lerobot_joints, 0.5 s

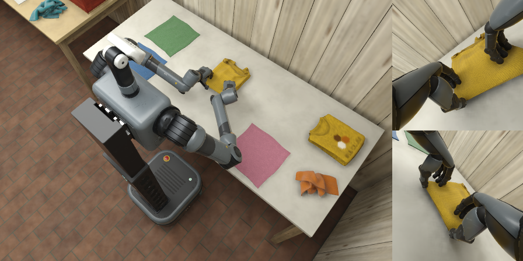R joints 20 38 -52 98 20 -37 26, 558 -69 827, 13 10 -99, 80 57 17, 36, tips 16 21 123, 26 73 125, 6 74 125, -15 74 121. L joints 44 39 -87 97 1 -71 107, 552 74 824, 15 4 -99, -97 -19 -16, 36, tips 17 -21 124, 26 -73 125, 6 -73 125, -15 -73 121. Torso joints 738. Base. Camera -203 -606 2230, 30 32 -90, 67 -74 -4
{"right_j1.pos": 19.6, "right_j2.pos": 37.5, "right_j3.pos": -52.1, "right_j4.pos": 98.0, "right_j5.pos": 19.6, "right_j6.pos": -36.7, "right_j7.pos": 26.4, "right_grip.pos": 37, "right_thumb_x.pos": 16.3, "right_thumb_y.pos": 21.0, "right_thumb_z.pos": 123.1, "right_index_x.pos": 25.9, "right_index_y.pos": 73.1, "right_index_z.pos": 124.6, "right_middle_x.pos": 5.6, "right_middle_y.pos": 73.5, "right_middle_z.pos": 124.7, "right_ring_x.pos": -15.0, "right_ring_y.pos": 73.6, "right_ring_z.pos": 121.3, "left_j1.pos": 44.2, "left_j2.pos": 39.4, "left_j3.pos": -87.0, "left_j4.pos": 97.2, "left_j5.pos": 0.7, "left_j6.pos": -71.2, "left_j7.pos": 106.6, "left_grip.pos": 38, "left_thumb_x.pos": 16.8, "left_thumb_y.pos": -20.6, "left_thumb_z.pos": 123.6, "left_index_x.pos": 25.9, "left_index_y.pos": -73.3, "left_index_z.pos": 124.6, "left_middle_x.pos": 5.6, "left_middle_y.pos": -73.5, "left_middle_z.pos": 124.7, "left_ring_x.pos": -14.9, "left_ring_y.pos": -73.2, "left_ring_z.pos": 121.1, "t1.pos": 737.8, "forward.pos": 0.0, "left.pos": 0.0, "turn_left.pos": 0.0}

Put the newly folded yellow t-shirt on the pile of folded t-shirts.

{"right_j1.pos": 19.7, "right_j2.pos": 36.9, "right_j3.pos": -52.3, "right_j4.pos": 96.6, "right_j5.pos": 19.5, "right_j6.pos": -35.8, "right_j7.pos": 26.1, "right_grip.pos": 38, "right_thumb_x.pos": 16.4, "right_thumb_y.pos": 20.7, "right_thumb_z.pos": 123.1, "right_index_x.pos": 25.7, "right_index_y.pos": 72.8, "right_index_z.pos": 124.5, "right_middle_x.pos": 5.6, "right_middle_y.pos": 73.1, "right_middle_z.pos": 124.7, "right_ring_x.pos": -14.7, "right_ring_y.pos": 73.2, "right_ring_z.pos": 121.2, "left_j1.pos": 43.9, "left_j2.pos": 39.0, "left_j3.pos": -87.1, "left_j4.pos": 96.2, "left_j5.pos": 0.4, "left_j6.pos": -70.7, "left_j7.pos": 106.8, "left_grip.pos": 38, "left_thumb_x.pos": 16.9, "left_thumb_y.pos": -20.4, "left_thumb_z.pos": 123.6, "left_index_x.pos": 25.7, "left_index_y.pos": -73.0, "left_index_z.pos": 124.5, "left_middle_x.pos": 5.6, "left_middle_y.pos": -73.6, "left_middle_z.pos": 124.7, "left_ring_x.pos": -14.7, "left_ring_y.pos": -72.9, "left_ring_z.pos": 121.0, "t1.pos": 737.7, "forward.pos": 0.0, "left.pos": 0.0, "turn_left.pos": 0.0}
